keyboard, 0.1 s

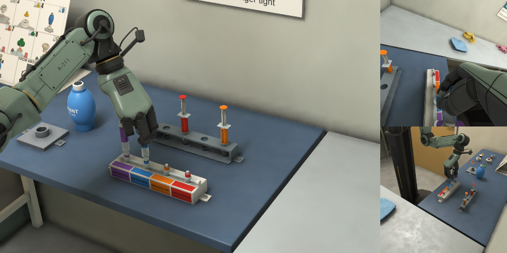R -151 768 1231, 4 98 22, 48 17 -86, 8, tips 19 42 148, 31 68 150, 8 71 150, -13 51 67. Base. Camera 903, -3 52 85, 100 5 0

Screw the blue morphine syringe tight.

> x8 thumb 0 -1 0 index 0 1 0 middle 0 1 0
